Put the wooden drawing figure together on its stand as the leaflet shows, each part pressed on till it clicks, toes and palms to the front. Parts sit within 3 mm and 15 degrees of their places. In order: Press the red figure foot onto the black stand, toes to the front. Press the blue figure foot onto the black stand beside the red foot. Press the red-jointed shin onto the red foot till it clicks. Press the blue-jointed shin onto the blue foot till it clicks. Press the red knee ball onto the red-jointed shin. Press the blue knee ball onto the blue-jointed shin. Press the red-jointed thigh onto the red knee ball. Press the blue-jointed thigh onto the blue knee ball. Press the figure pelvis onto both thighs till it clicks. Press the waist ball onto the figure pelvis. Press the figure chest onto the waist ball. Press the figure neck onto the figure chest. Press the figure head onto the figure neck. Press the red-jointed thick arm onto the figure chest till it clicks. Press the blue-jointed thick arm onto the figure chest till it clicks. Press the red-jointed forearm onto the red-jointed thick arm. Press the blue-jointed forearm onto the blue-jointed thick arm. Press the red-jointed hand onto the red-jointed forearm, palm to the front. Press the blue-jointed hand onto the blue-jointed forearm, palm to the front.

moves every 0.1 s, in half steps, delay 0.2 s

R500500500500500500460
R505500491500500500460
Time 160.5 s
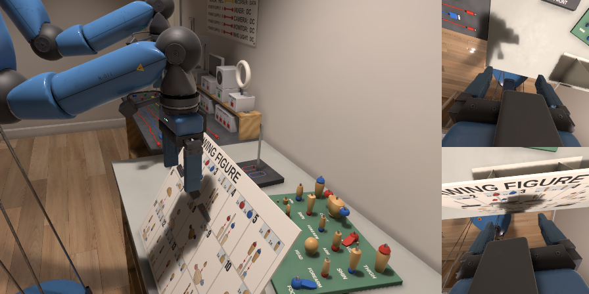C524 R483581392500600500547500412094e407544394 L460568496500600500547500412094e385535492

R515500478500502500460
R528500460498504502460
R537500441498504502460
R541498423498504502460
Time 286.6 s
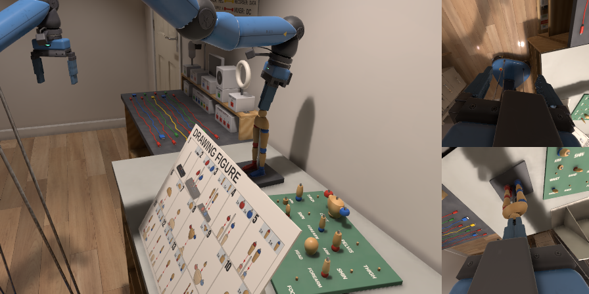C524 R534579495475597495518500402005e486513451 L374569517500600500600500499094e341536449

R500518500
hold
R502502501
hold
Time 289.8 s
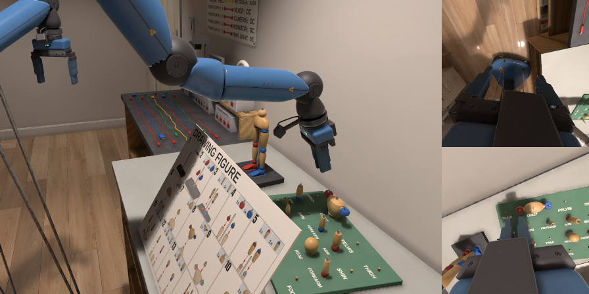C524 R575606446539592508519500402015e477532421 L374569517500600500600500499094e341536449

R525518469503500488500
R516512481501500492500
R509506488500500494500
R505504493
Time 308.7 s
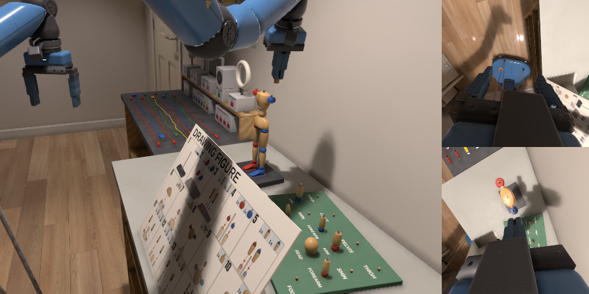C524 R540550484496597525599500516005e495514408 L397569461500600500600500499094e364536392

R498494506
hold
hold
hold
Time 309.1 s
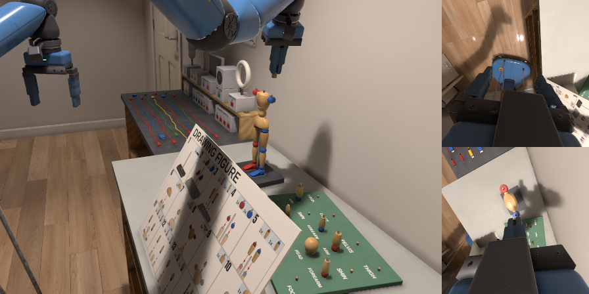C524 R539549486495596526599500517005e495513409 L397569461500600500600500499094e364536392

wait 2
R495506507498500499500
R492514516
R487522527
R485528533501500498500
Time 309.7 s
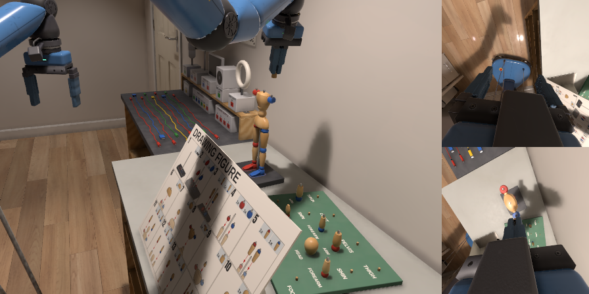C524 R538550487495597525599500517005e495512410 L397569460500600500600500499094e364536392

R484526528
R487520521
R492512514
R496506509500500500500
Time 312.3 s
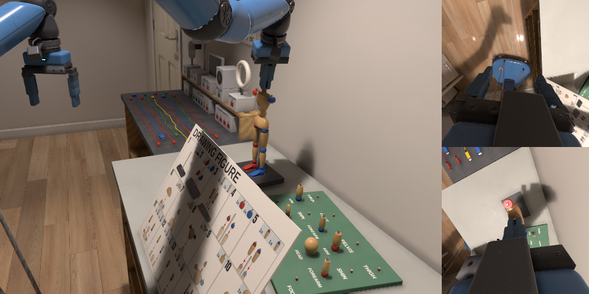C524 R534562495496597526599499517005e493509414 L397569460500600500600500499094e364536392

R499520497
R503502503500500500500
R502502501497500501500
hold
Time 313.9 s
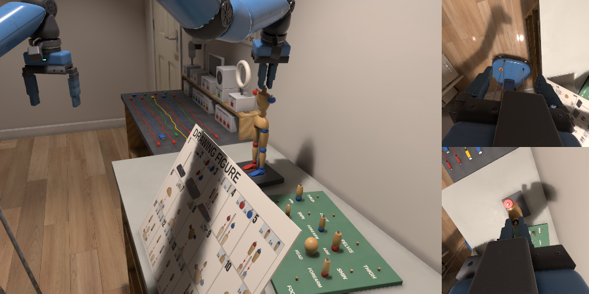C524 R534561495496597525599500517015e493508414 L397569461500600500600500499094e364536392

R524472445500498500500
R526498424498492499500
R524530413498484499500
R520552411498480499500
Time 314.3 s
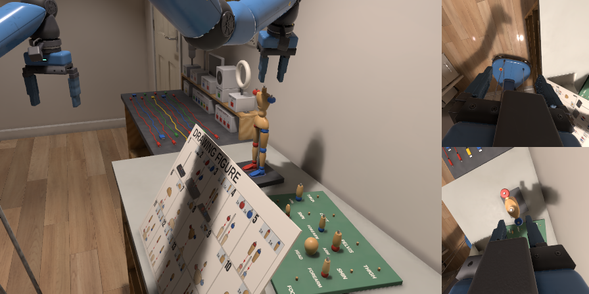C524 R538556485495597525598500520044e494515407 L397569461500600500600500499094e364536392

R518560417497478501500
R515564420496478500500
R514564422496478499500
R515564420498478499500
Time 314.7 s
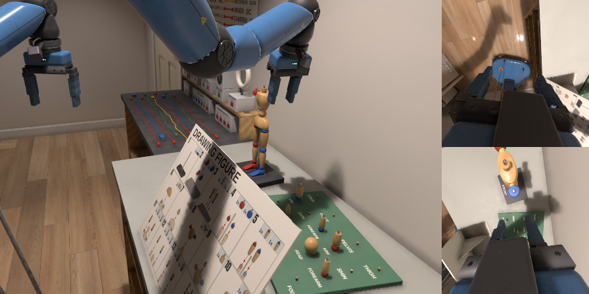C524 R543569466491597522594500535044e494524395 L397569460500600500600500499094e364536392

R513562419498478499500
R513562419496478499500
R515564418496478499500
R515564420499478497500
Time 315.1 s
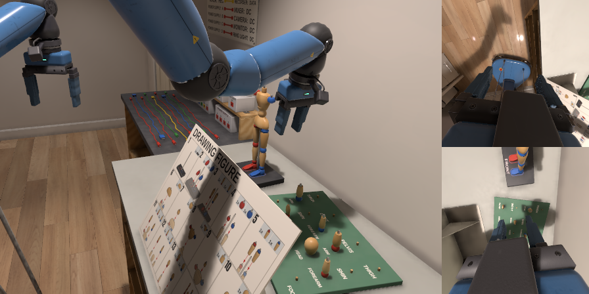C524 R546583448489598519586500551044e492531385 L397569461500600500600500499094e364536392

R515564420499478497500
R515564420496478499500
R515562420496478499500
R515562418499478497500
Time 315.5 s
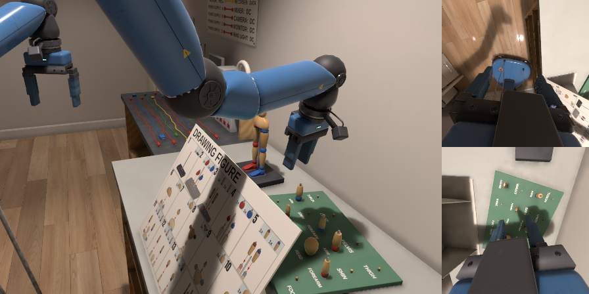C524 R549598430487598515576500565044e491535377 L397569461500600500600500499094e364536392

R515562420499478497500
R515558424497478497500
R514552432497480497500
R511542446499486497500
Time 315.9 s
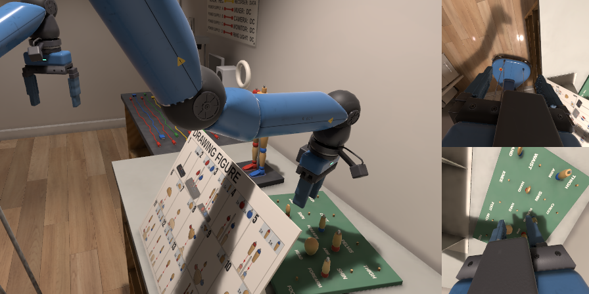C524 R552611413486598512564500577044e491536371 L397569460500600500600500499094e364536392

R507530460498490499500
R504520474498492499500
R504512484
R502506490500498500500
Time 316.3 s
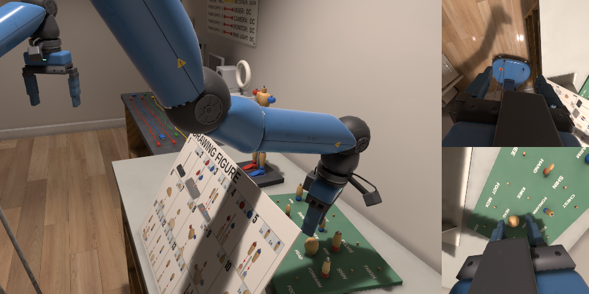C524 R554619403486599509557500582044e493536368 L397569461500600500600500499094e364536392

R500502494500498500500
hold
hold
R500500500
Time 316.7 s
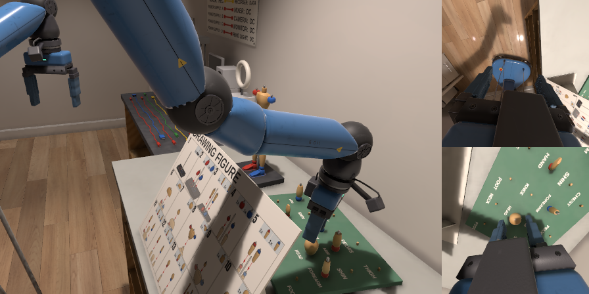C524 R554620402486599509556500583044e493536368 L397569461500600500600500499094e364536392

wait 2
R501510498
R500524496
R500532496
R501536498
R500530500
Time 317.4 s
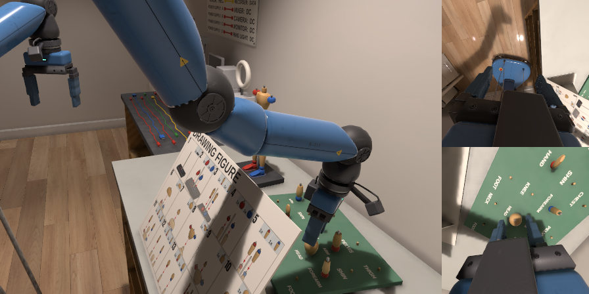C524 R555624401486599509555500583044e495535369 L397569461500600500600500499094e364536392

R500518500
R500510500
R500506500
R500504500
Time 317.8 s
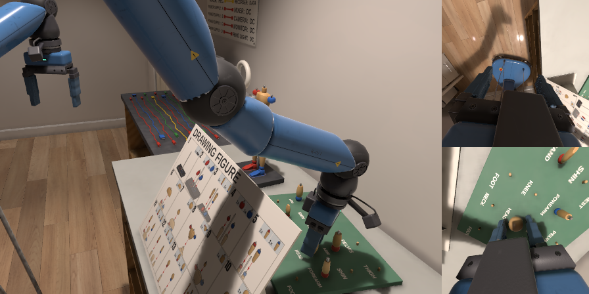C524 R555629401485599509556500583044e498532370 L397569461500600500600500499094e364536392

hold
hold
R498500499500498500460
R498500499500498500460
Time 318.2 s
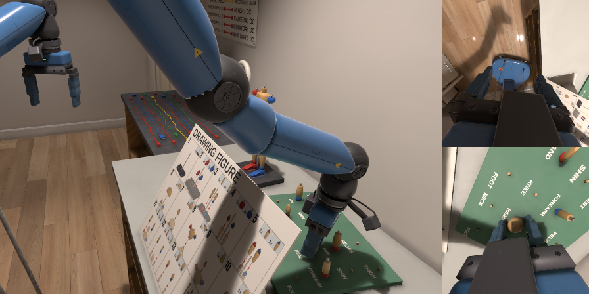C524 R555630401486599509556500583044e499532370 L397569461500600500600500499094e364536392

R500500500500500500460
hold
R500500500500500500462
hold
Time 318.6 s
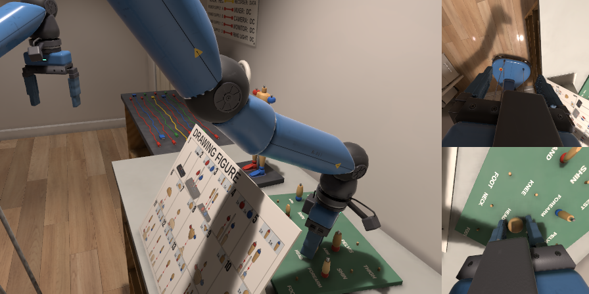C524 R555630401486599509555500583031e499532370 L397569461500600500600500499094e364536392

hold
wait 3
R498484499
R500466500
R500444500
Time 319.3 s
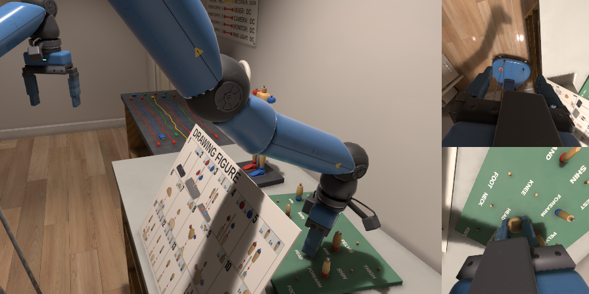C524 R555630401486599509555500584029e498533370 L397569461500600500600500499094e364536392

R497426503502502501500
R485424526502512501500
R475432552500524500500
R466438568500530500500
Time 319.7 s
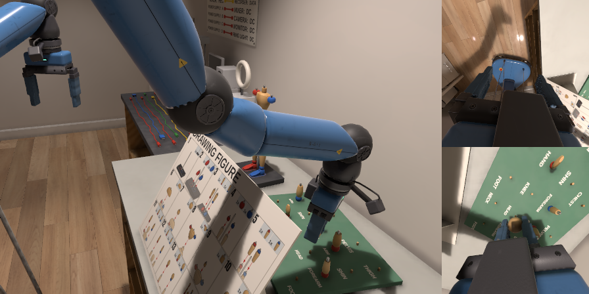C524 R554616402486599510557499582029e490537367 L397569461500600500600500499094e364536392

R463438576499532502500
R463438578499532502500
R463438576502532501500
R462438573502532501500
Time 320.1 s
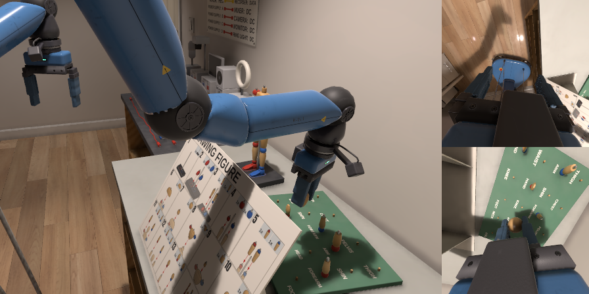C524 R547602417489599512574500567029e484539371 L397569461500600500600500499094e364536392

R463438571501532503500
R465438572502532501500
R466438575500532500500
R464440574500532500500
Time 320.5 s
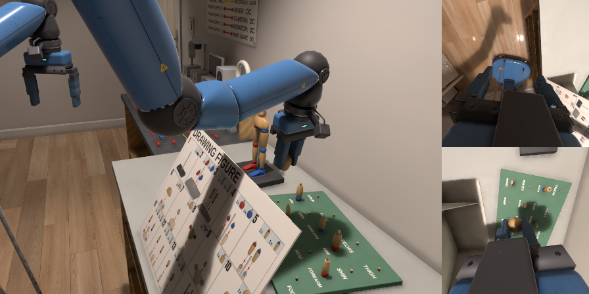C524 R539589433492599515588500547029e481539375 L397569460500600500600500499094e364536392

R467440573500530500500
R471442574501528503500
R478444577501522503500
R495454584500512500500
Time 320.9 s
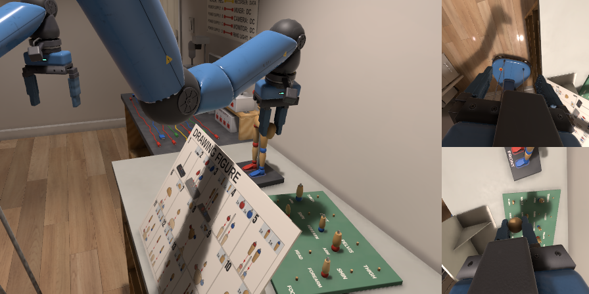C524 R531575450496599516597499525029e481536384 L397569461500600500600500499094e364536392

R510460590
R514462594
R513462593
R512462589
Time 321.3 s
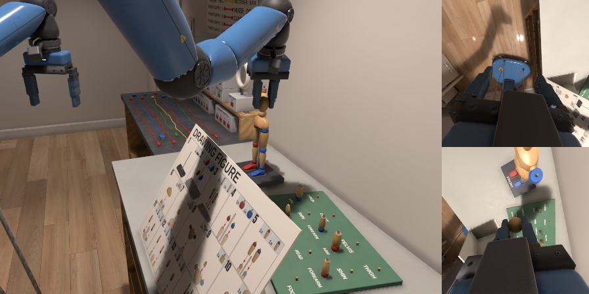C524 R531565469497599516598500517029e487525399 L397569460500600500600500499094e364536392

R512464582
R509470564
R507478548
R505486530
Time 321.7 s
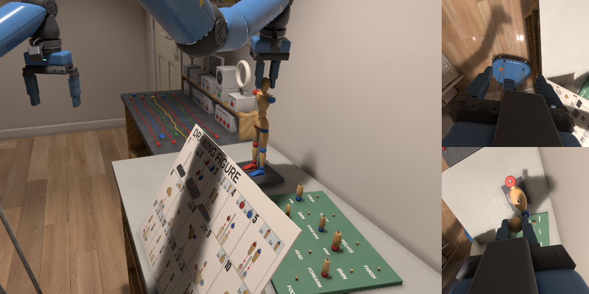C524 R533558488497599516598500518029e492510413 L397569461500600500600500499094e364536392

R503490519
R502494512
R502494507
R501498503
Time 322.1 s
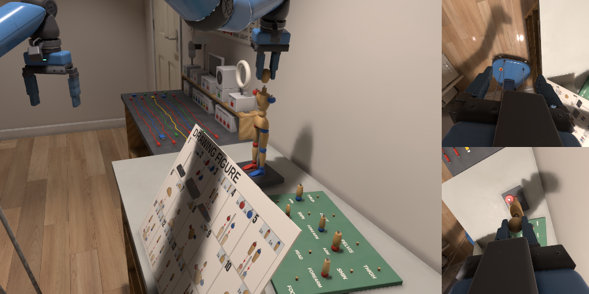C524 R534555495497599517598500517029e494504418 L397569461500600500600500499094e364536392

hold
hold
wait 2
R500502500
R500506500
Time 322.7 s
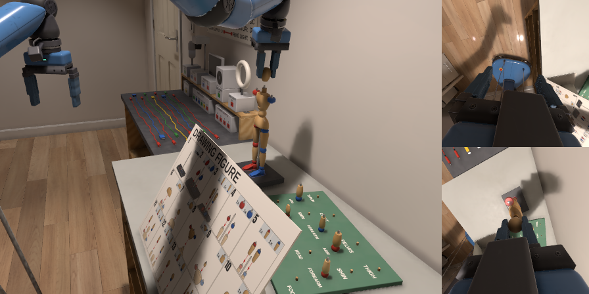C524 R534555495497599517598500518029e494503418 L397569461500600500600500499094e364536392

R500508500
R499510497
R499510497
R500508500
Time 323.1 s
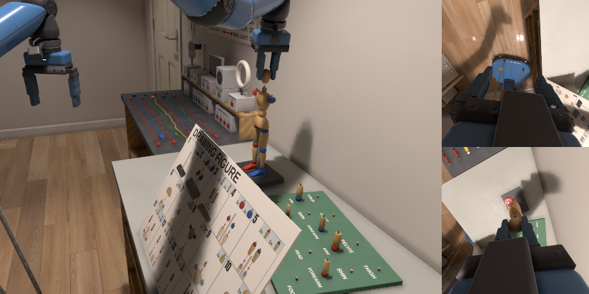C524 R534556495497599517598500518029e494503418 L397569461500600500600500499094e364536392

R500508500
R500508500
R500510500
R500508500
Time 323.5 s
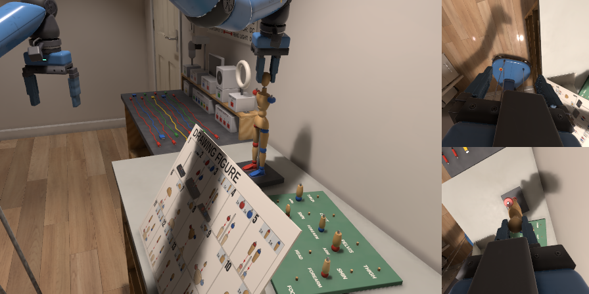C524 R534559495497599517598500518029e494503418 L397569461500600500600500499094e364536392

R500506500
R499510497
R499512497
R500516500500500500500
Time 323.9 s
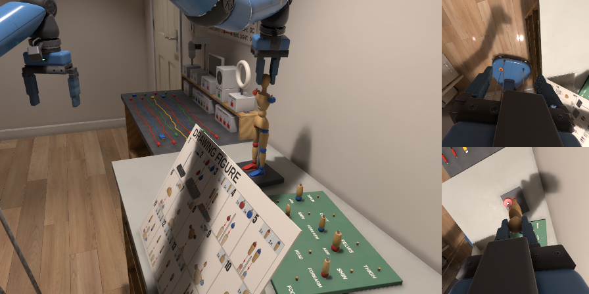C524 R534559495497598517598499518029e494503418 L397569460500600500600500499094e364536392

R500518500
hold
hold
hold
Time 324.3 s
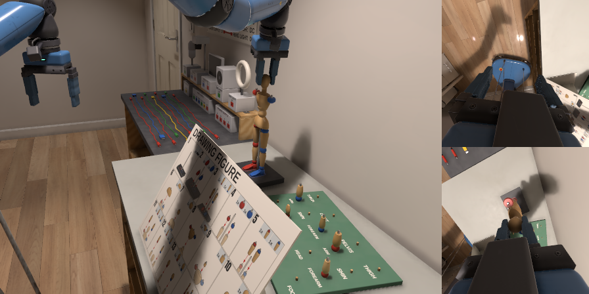C524 R534560495498598518598499518029e494503418 L397569460500600500600500499094e364536392

R501508498
R501500498499500502513
R500498500
hold
hold
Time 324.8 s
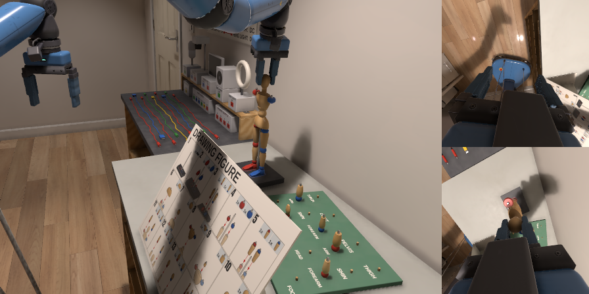C524 R534560496497598518598500518029e494504417 L397569461500600500600500499094e364536392

R499494497
R499484497
R502472494
R514466471
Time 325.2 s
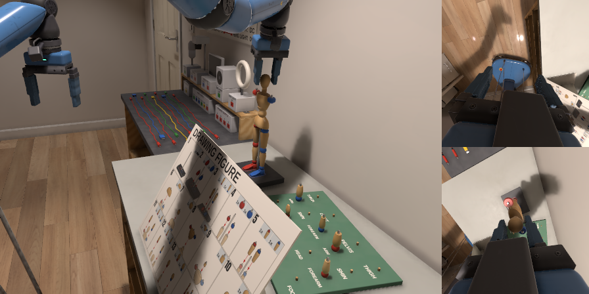C524 R534559495497598518598500518042e494504417 L397569460500600500600500499094e364536392

R526472446
R534498425500504500500
R534528414500506500473
R532548414502506501500
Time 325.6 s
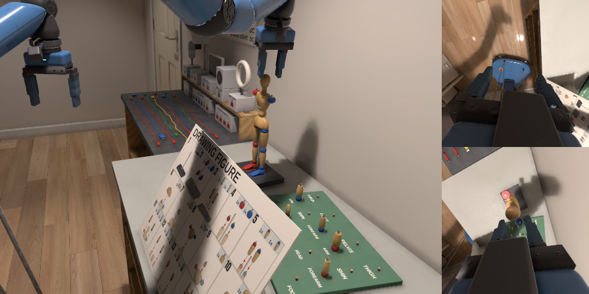C524 R538553487497598518599500517042e495511411 L397569461500600500600500499094e364536392

R530556419502506501500
R528560423502506501500
R528562423502506501500
R528562423502506501500
